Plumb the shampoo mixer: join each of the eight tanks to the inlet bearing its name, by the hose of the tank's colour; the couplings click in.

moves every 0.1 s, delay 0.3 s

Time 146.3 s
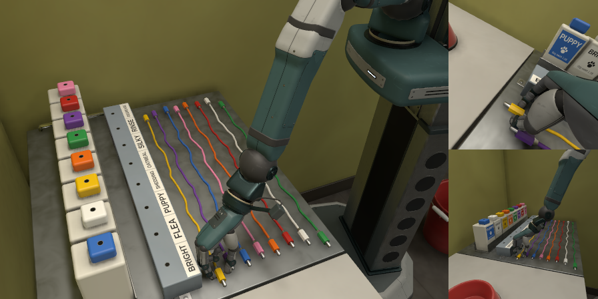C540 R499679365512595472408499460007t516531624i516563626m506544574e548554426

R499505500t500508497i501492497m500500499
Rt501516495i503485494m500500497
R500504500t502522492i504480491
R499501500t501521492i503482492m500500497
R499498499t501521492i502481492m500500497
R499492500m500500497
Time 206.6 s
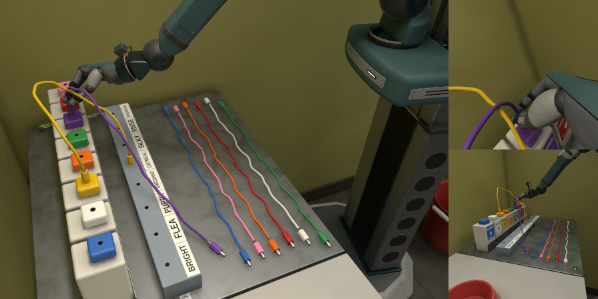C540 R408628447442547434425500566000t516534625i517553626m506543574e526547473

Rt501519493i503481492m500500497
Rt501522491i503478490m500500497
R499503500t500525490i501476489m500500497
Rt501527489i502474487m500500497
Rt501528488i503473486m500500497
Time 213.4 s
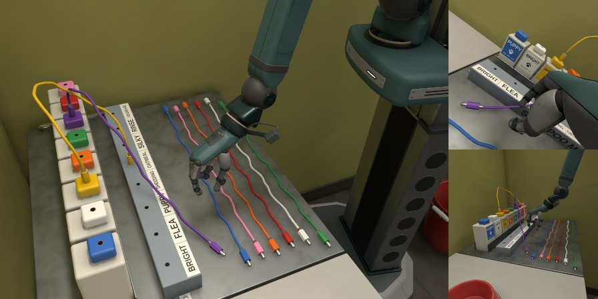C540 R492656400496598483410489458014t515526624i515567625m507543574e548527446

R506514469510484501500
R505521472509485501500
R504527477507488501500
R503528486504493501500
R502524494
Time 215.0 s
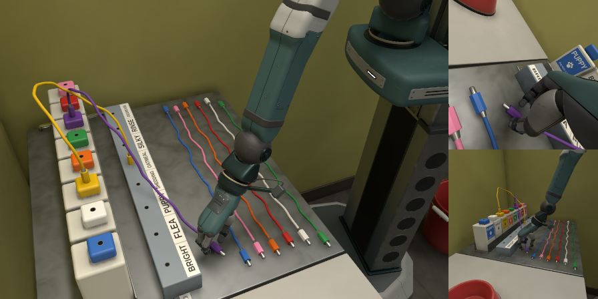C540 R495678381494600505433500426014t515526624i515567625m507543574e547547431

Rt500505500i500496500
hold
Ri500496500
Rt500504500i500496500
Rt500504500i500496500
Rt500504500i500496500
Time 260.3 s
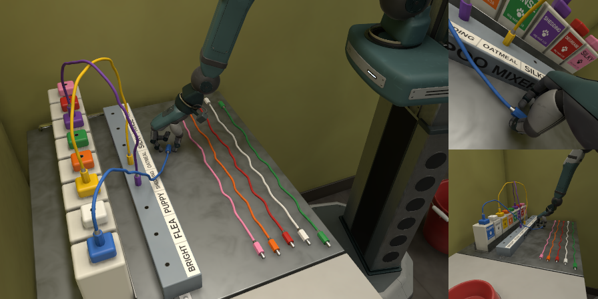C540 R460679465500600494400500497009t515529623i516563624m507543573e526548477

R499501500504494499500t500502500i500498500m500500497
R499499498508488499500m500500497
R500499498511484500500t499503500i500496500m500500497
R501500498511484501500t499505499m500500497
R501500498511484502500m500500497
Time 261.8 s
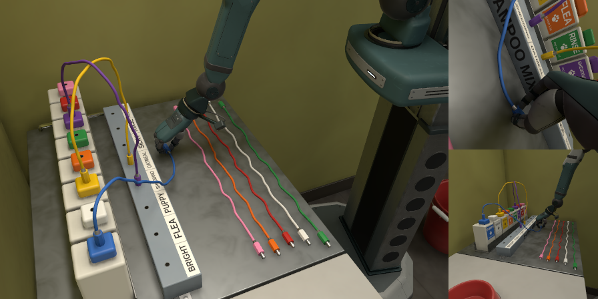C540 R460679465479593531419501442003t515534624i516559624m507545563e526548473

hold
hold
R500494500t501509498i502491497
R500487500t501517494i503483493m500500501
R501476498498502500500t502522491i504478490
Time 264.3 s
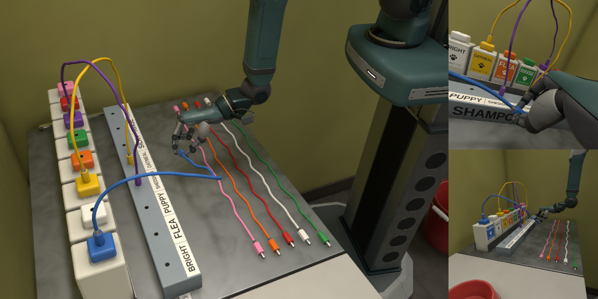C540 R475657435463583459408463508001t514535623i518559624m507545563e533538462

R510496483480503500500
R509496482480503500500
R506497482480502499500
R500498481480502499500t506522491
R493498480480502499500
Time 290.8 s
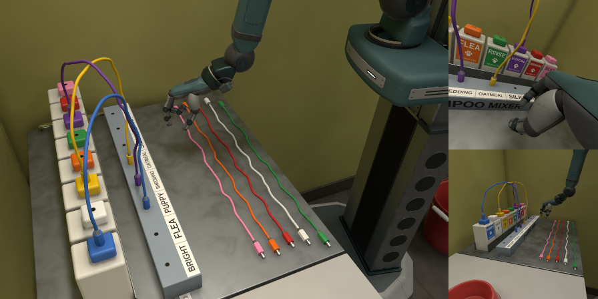C540 R470653461478595476403482517015t515526624i516568625m506543574e538526476

R493506537515490492500
R493507537515490492500
R492507537514489491500
R492507537513488491500
R492507537513488491500
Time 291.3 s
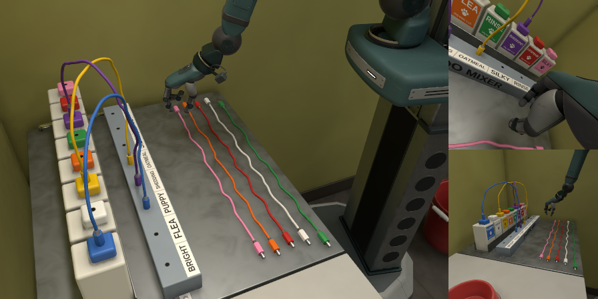C540 R468655481492600502400493497015t515526624i516568625m506543574e538525485

R492508537512487491500
R492509537511487491500
R493512537510487490500
R494520532509488492500
R495527526507490494500
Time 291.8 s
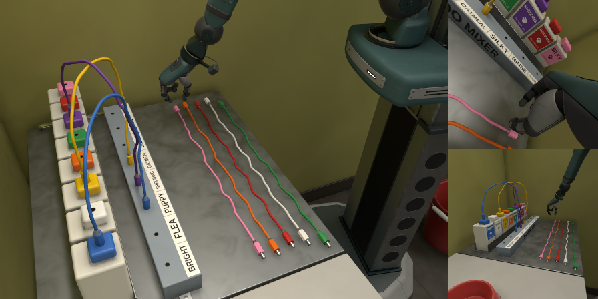C540 R464658500505597525403511477015t515526624i516568625m506543574e535529492

R497528515504494496500
R499523506
R500514501
hold
hold
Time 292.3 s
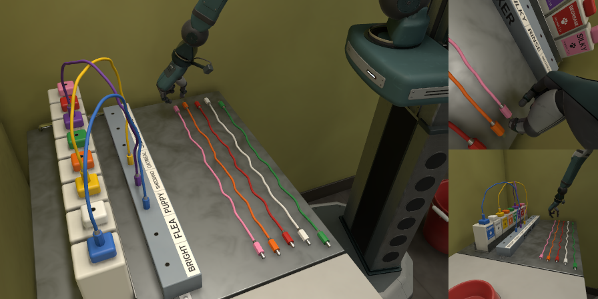C540 R462669515511591539412527462015t515526624i516568625m506543574e530540499

hold
R500504500
R499508500
R499511500
R499512500
R500511500
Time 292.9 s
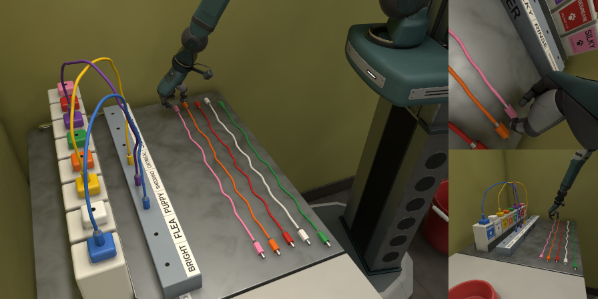C540 R462673515511591539412527462015t515526624i516568625m506543574e529543500

R500508500
hold
hold
Rt500505500i499497501
Ri500497501
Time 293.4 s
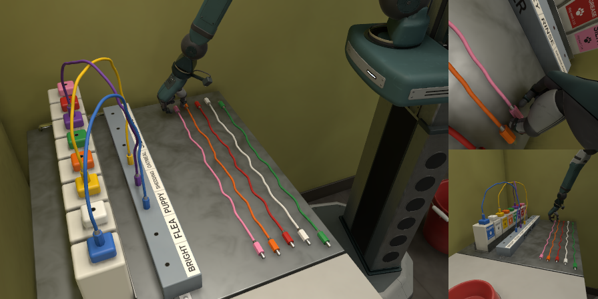C540 R461678515511591539412527462014t515526624i516567625m506543574e527547500

Rt500505500
Rt500505500i501494500
Rt500505500i501494500
Ri501494500
Rt500500499
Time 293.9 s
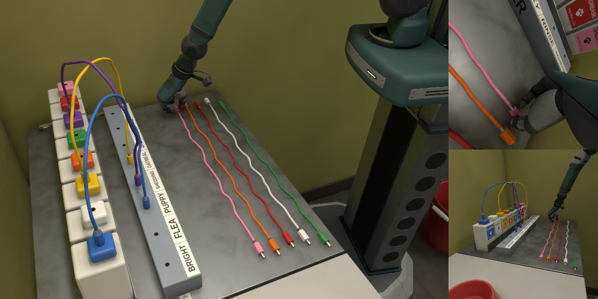C540 R461678515511591539412527462008t515531624i515563626m506543574e527548500

Rt500503499i500496499
Rt501505498i501495498m501500497
Rt501507499i501495498
R501502500500500500500m500500497
R502503500501500504500m500500497
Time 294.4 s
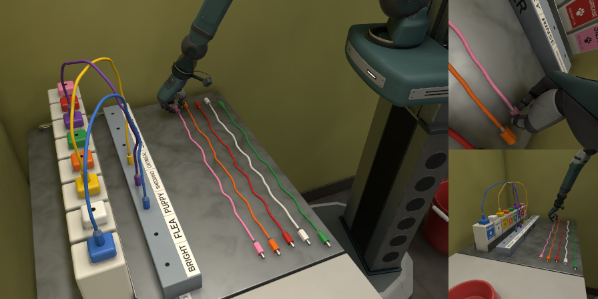C540 R461678515511591539412527462003t515533624i516558626m506543574e527548500

R504504500502499509500m500500497
R505505501503498512500m500500497
R505506501504498512500
R506507501503499512500m500500498
R506508501503499511500
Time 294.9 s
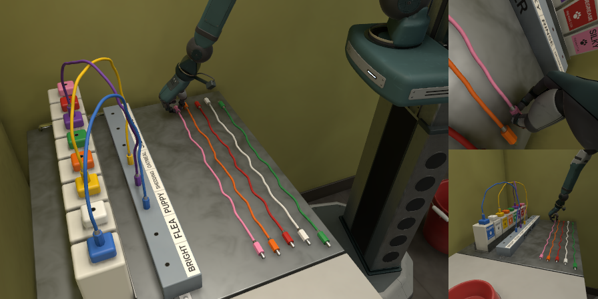C540 R461678515503591541410521462002t515534624i516558625m506544569e527547500

R506509501503499511500
R506510501503500511500
hold
hold
R501502502500500499500
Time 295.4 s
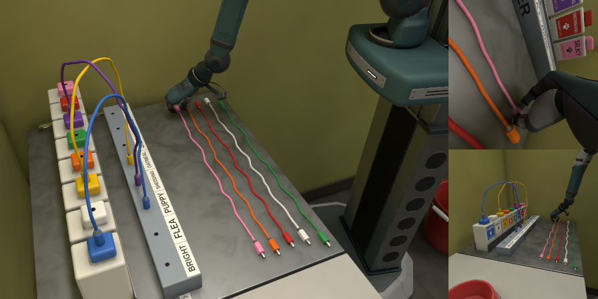C540 R463679515483587546408503460003t514533625i516559625m507544567e527548500

R502497502
R501491501
R501487501t500505499
R500490500t500504499i500495499
Rm500500501
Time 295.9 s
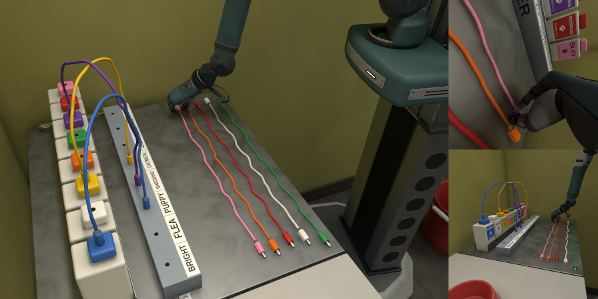C540 R463679516479586547408500461003t515534625i516559626m507544567e527548500

hold
hold
R500493500t501507498i501493498
R500486499t501511497i502490497m500500499
R500480496497503501500t501513496i502487496m500501498
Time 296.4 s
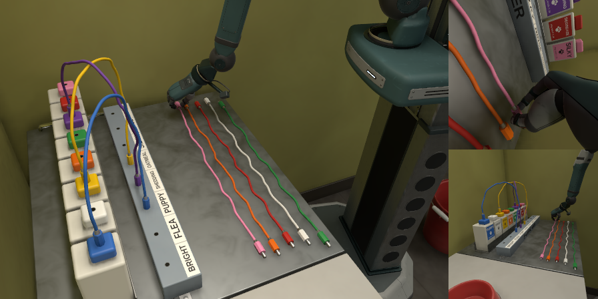C540 R463675516480586547408500461003t515533625i516559626m507544567e528545500

R500480491493505503500m500500497
R500483486490508505500t501513496i502487496m500500497
R500487482487509506500i502487495m500500497
R500490480485511507500
R500492480485511507500
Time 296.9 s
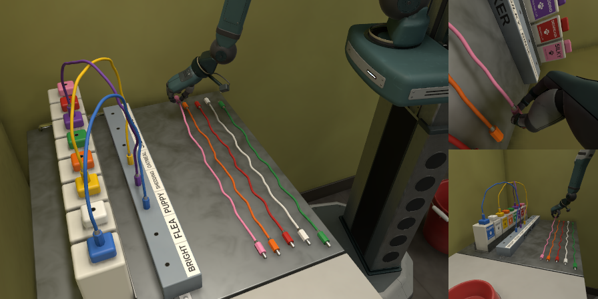C540 R463668513479588543406495465002t514534625i516558626m507544565e530539499

R501493479484510507500
R501493479484510507500
R501494479484510506500
R500494479483510506500
R501494479483509506500
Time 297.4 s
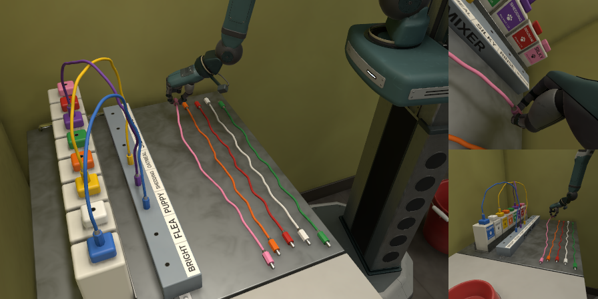C540 R463663502475594523404477487003t514534625i516558626m507544563e532536495

R501493479483509506500
R501493479483508506500
R501494479482508506500
R501495479482508506500
R501495479482508505500
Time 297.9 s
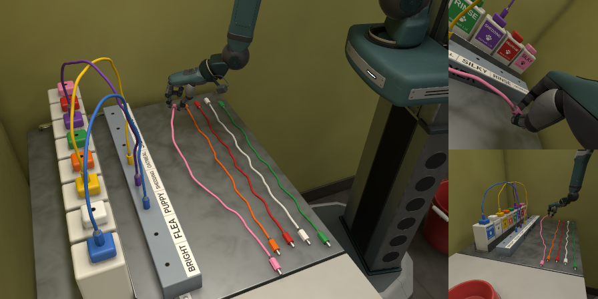C540 R464660491467594499406467511002t514534625i516558626m507544563e532535491

R501495479482507505500
R501495479482507505500
R501495479481506505500
R501495479481506504500
R500495479481506504500t503514496m500501500
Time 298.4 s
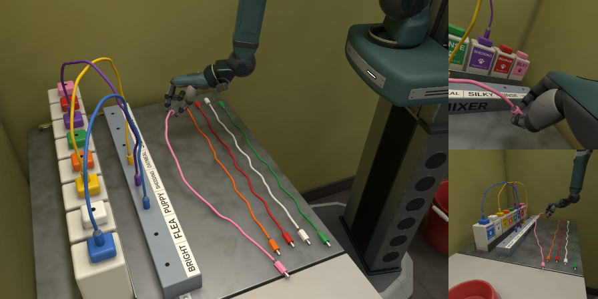C540 R464657480456586475413466535002t514534625i516558626m507544563e531536486

R498495480481505504500
R493496481481505504500
R486498482480505503500
R474500483480505503500
R463502485481505503500
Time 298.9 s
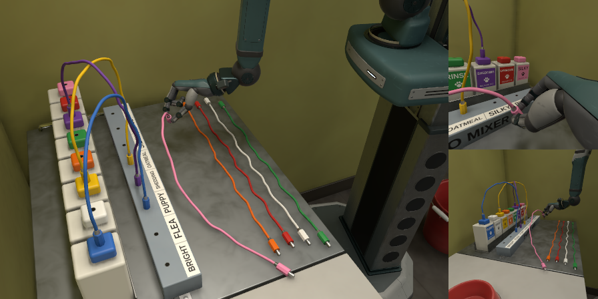C540 R463653468447571453419475554003t514534625i516558625m507545563e530538481

R455504489483505503500
R453506493485505502500t503517495i502485495
R457508495487504502500t504519493i503483493
R465511497490503501500t505522492i504480492
R478514499494502501500t505524491i504478491
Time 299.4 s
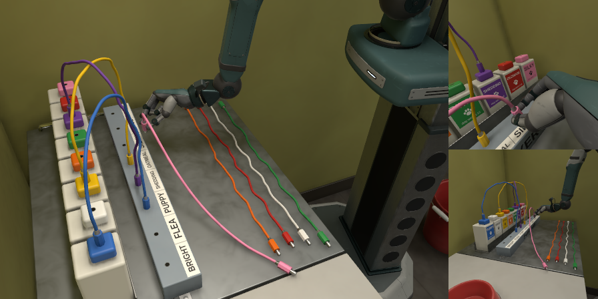C540 R446654460439550439426491566003t514534625i516558625m507545563e526547477

R490514501t505526490i504475489
R497509501t506526489i501474488
R499503501500500500500t507520493i502480492m500500499
R500500501t507513496i502488496
hold
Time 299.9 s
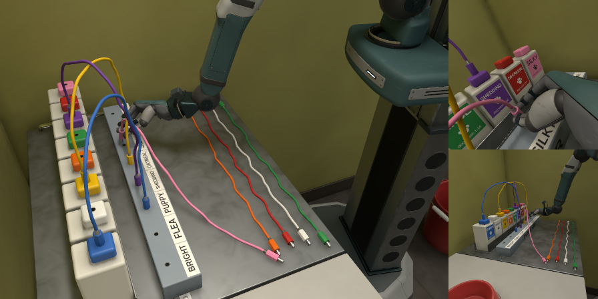C540 R433659458436541435429499570002t512535624i517558626m507545563e523559476

Ri496487495
Ri499487495
hold
hold
hold
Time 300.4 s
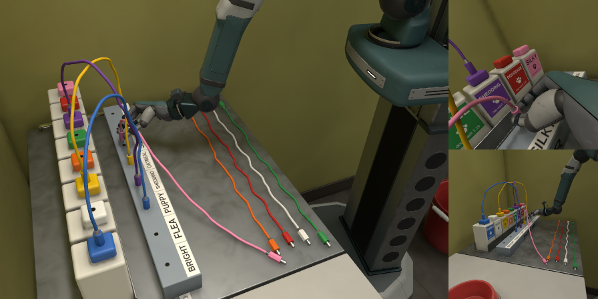C540 R433660458436541435429499570003t514534625i516558626m507545562e522560476

hold
hold
hold
hold
hold
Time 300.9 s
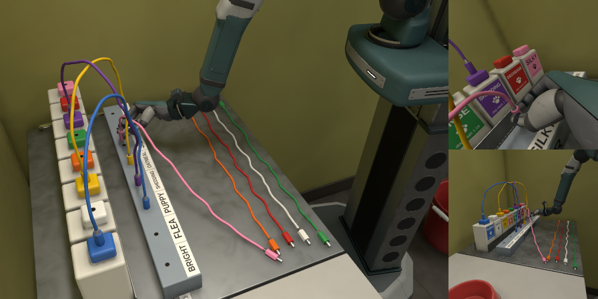C540 R433660458436541435429499570003t515534625i516558626m507545562e522560477

R500503501
R501507502
R501507501
R500505500
R500504500
R500504500t502514496
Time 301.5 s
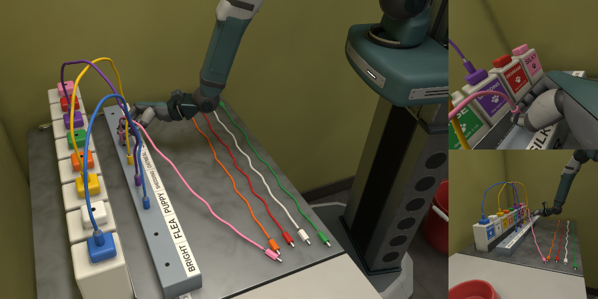C540 R433661459436541435429499570003t515534625i516558626m507545562e522561477

R500503501
hold
R500502500500500499500t502517495i503485495m500500501
Rt502519493i503483493
Rt502522492i504480492
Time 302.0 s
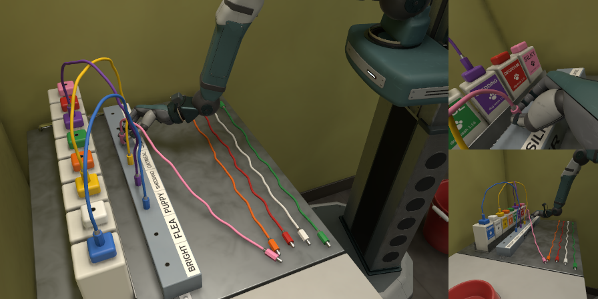C540 R433663459436541435429499570003t516533625i516558626m507545562e522563477

Rt502524491i503477490
Rt502526489i503475488
Rt502527488i500474487
hold
Rt503527489
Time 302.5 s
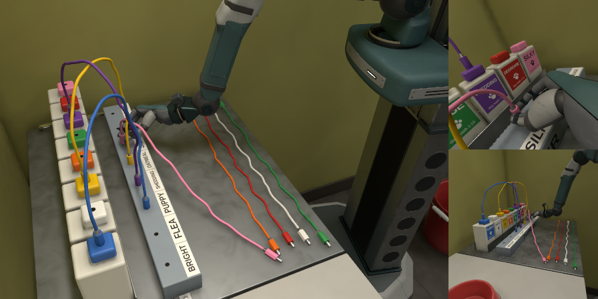C540 R434663459436542435429499570002t517534625i521557626m507545563e522563477

hold
hold
hold
R500503501499501498500
R499504501498501497500
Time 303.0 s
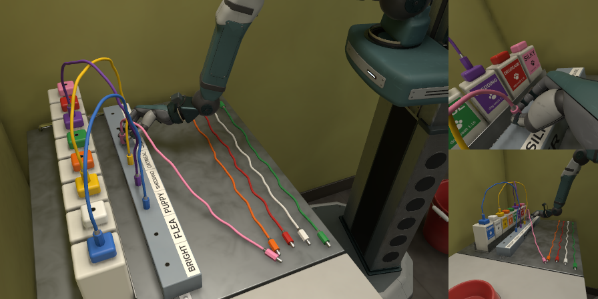C540 R433663459436541435429499570002t515534624i517557626m507545563e522563477

R499506501
R500507501
R501509501
R500509500
R500510500
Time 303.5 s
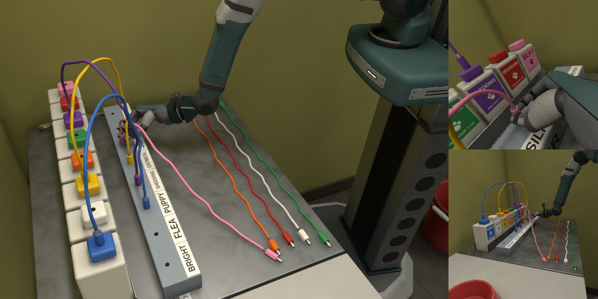C540 R433664459436542435429502571002t516534625i517557626m507545563e522563477

R500510500
R501510500
R501508500
R501503500t499527489i504475488
R500498499
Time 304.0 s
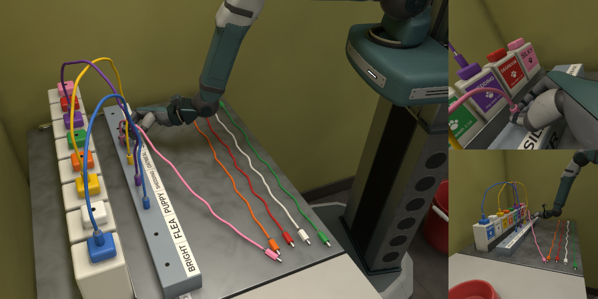C540 R433665459436541435429501571002t519534625i517557625m507545563e522565477

R500498499
hold
Rt501524491i504478490
Rt500516495i503485495m500500499
Rt499510497i501491497
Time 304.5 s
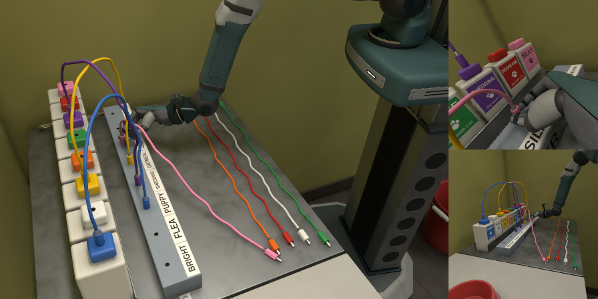C540 R433664459436542435429502571002t516534625i516557625m507545563e522564477

R500500500t500504499i500497499m500500499
Rt500499500i499501500m500500501
Rt500497500i499503500m500500501
Rt500496499i499504499
R500500500t500495499i499506499m500501503
Rt500497500m500499507
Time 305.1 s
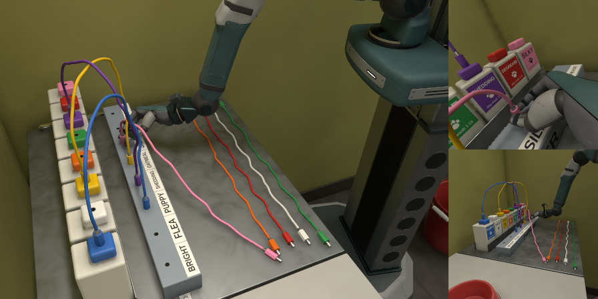C540 R433664459436542435429502571005t516532625i516559626m507545563e522563477

Rt499500500m500499504
R500499500m499498507
R499494499502499499500
R498489498503499498500m499500505
R498486497503498498500m500500502
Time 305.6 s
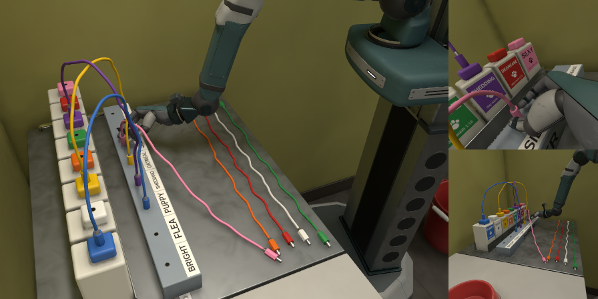C540 R433664459436542435429502571012t515528624i515565625m507544568e522563477

R498487496503498499500m500500502
R499492497502499499500
R500497499
hold
hold
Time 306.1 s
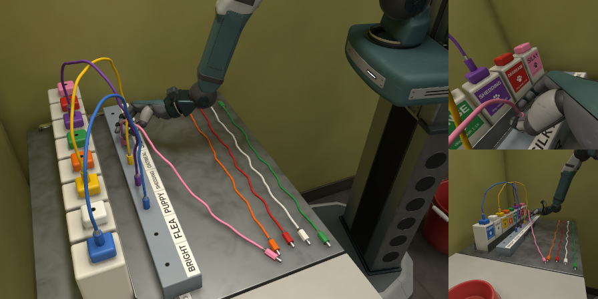C540 R433659458439546436428500569011t515529624i515566625m506543573e523558476

R500499500501500500500t500505500i500496500
R500499499
hold
R500500499500500501500t500504500i500496500
Rt500504500i500496500
Rt500504500i500496500
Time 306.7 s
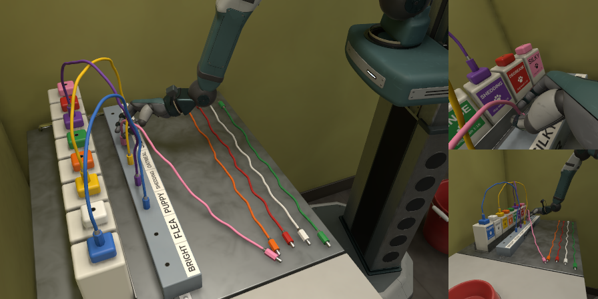C540 R433659457439547436427500569005t515533624i515563625m506543574e523557476

Rt500504500i501496500
Rt500504500i501496500
R499501501t500504500i501496500
R498502501t500505500i500496500
R499503501i500495500
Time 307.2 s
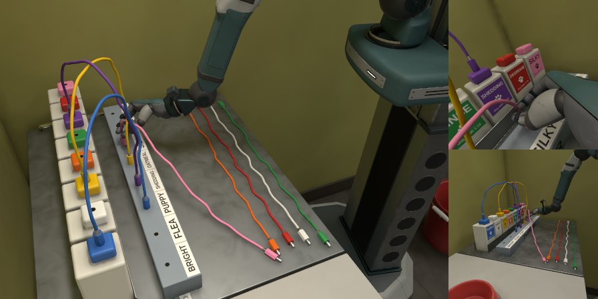C540 R433659457439547436427500569000t515537624i516557625m506543574e523557476

R500504500t499501499i500494499
R500505500t499501499
Rt500514496i502488496m500500499
Rt501525491i504480491m500500497
Rt502532487i505473487
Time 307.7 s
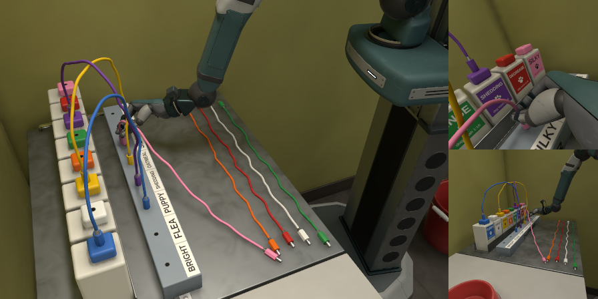C540 R432659458439546436427499569000t516537625i516555626m506543574e523558476

Rm500500497
Ri505474487m500500497
Rm500500497
Rm500500497
R502506501m500500497
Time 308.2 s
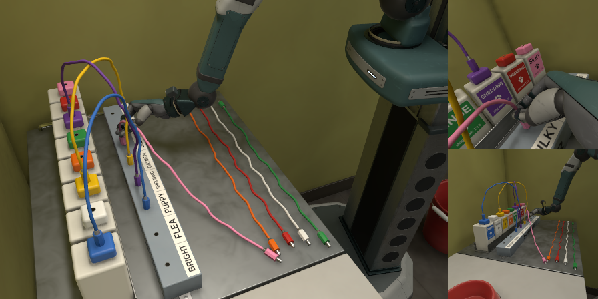C540 R432659457439546436427499569000t517540625i517553626m506543571e523558476

R502507502m500500497
R502510502m500500497
R501512501m500500497
R501516501m500501498
R501518501501500498500m500501498
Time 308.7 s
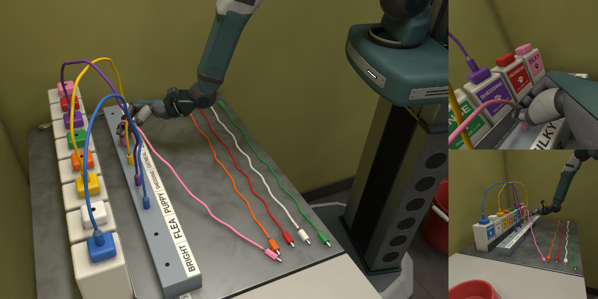C540 R432659458439546436428499569000t517540625i517553626m506543566e523558476

R500519501
R502520501m500501499
R502522501
R503523501
hold
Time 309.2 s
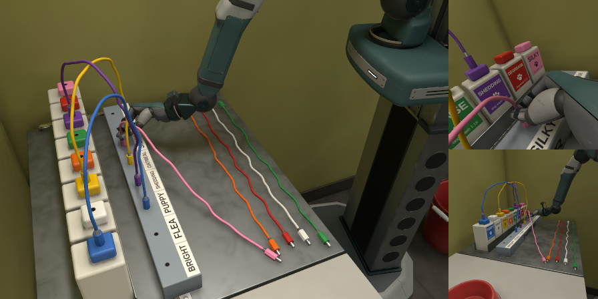C540 R432662458438546436428498569000t520540625i517552626m506544563e522561476

R503517501
R503504501
R503495501
R502495501
hold
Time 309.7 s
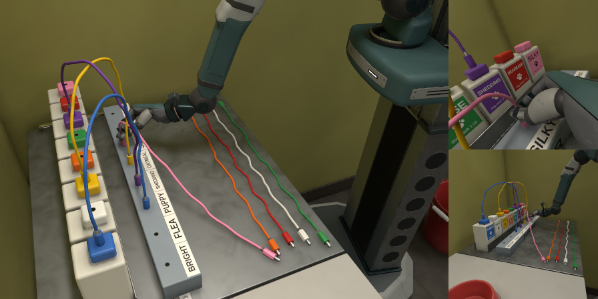C540 R432662458438545436428498569000t522540625i518552626m506545563e522562476

hold
hold
hold
hold
hold
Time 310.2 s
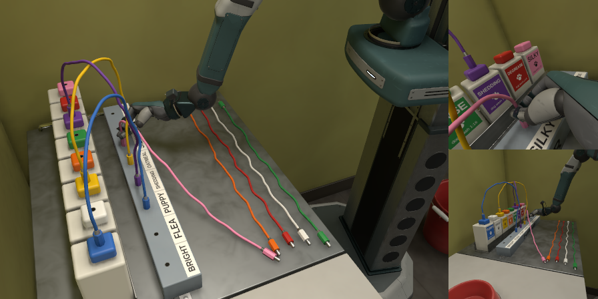C540 R432661458439547436427500569000t521540625i517553626m506545563e523559476

R501497500
R501496500t497522490i504479490m500500502
R501495500t496506496i501495497
R502495502t496489499i499511499m500497508
R507494507500501500500t497484500i499515500m500499506
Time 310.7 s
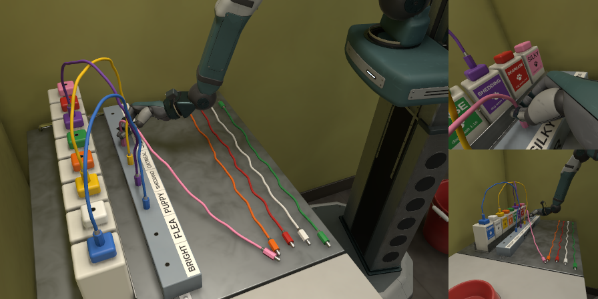C540 R432661458439547436427500569000t520541625i517553626m506545563e523559476

R514493512t498483500i498517500
R523493511502501499500t499490500i499509500m500500502
R531493507504499498500t499497500i499503500m500500502
R539492495508495497500t500501500m500500502
R544492482512491496500i500499501m500500502
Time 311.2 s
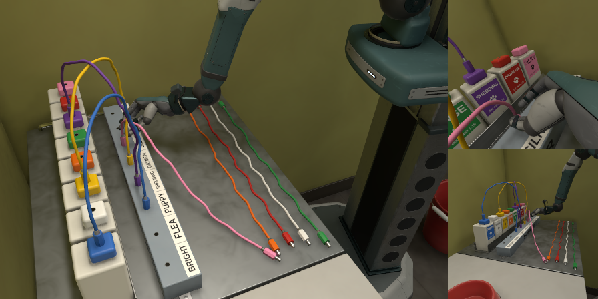C540 R436658461438548437428499570014t515526624i515567625m506544570e523556477

R543493471514488495500m500500502
R540495466514486495500m500500502
R538495464513486496500m500500502
R537495465513485496500
R536495465513485496500
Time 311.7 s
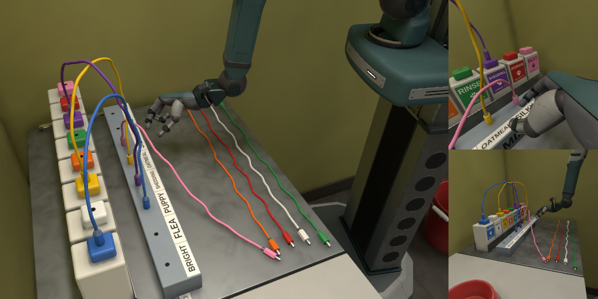C540 R457655455450562440420492559015t515526624i515568626m506543573e528543475

R535496465512485497500
R535496466512484497500
R534497467512484497500
R532497467511484498500
R530498466511484498500
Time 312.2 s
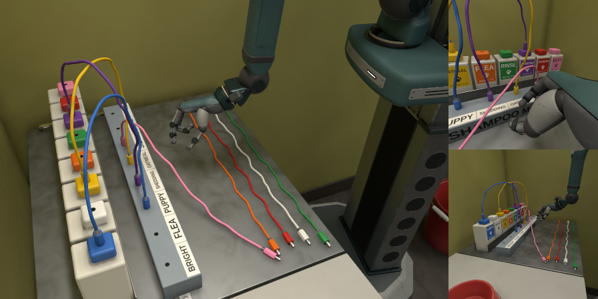C540 R476654439469578445407486534014t515526624i515568626m506543574e535533466

R527500466511483498500
R526500466511483499500
R524501466510483499500
R523502466510483499500
R521503465510483500500
